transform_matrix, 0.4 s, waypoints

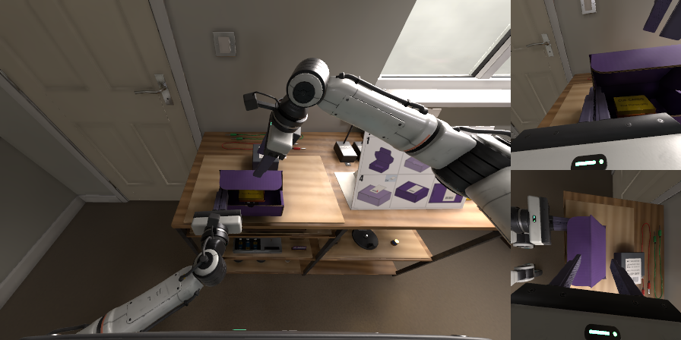R 511 -13 220, 22 29 -93, 97 -16 18, 72. L 506 109 104, 99 3 -16, 4 -100 3, 2. Base. Head 0 47. Camera 150 0 572, 68 0 -73, 0 -100 0
right matrix: 0.095 0.971 0.218 0.511 0.944 -0.157 0.290 -0.013 0.316 0.179 -0.932 0.220; gripper: 0.072
left matrix: 0.154 0.035 0.987 0.506 0.040 -0.999 0.030 0.109 0.987 0.035 -0.155 0.104; gripper: 0.002
base: 0.000 0.000 0.000
head: 0.002 0.820

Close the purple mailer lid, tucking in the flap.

right matrix: -0.044 0.989 0.142 0.512 0.941 -0.007 0.339 0.005 0.337 0.148 -0.930 0.194
left matrix: 0.153 0.038 0.988 0.506 0.041 -0.999 0.032 0.109 0.987 0.035 -0.154 0.103; gripper: 0.000
head: 0.000 0.819
